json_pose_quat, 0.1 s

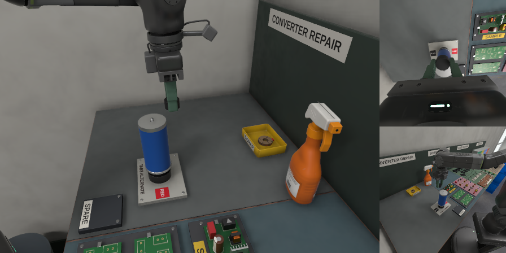R 556 -135 1164, 1 0 -100, -63 -78 0, 34. Base. Camera 212 -501 1434, 61 56 -56, 66 -75 -4
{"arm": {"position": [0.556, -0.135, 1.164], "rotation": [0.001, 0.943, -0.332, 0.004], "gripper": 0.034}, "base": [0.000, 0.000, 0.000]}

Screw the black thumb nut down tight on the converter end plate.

{"arm": {"position": [0.521, -0.109, 1.166], "rotation": [0.001, 0.980, -0.198, 0.000], "gripper": 0.024}}
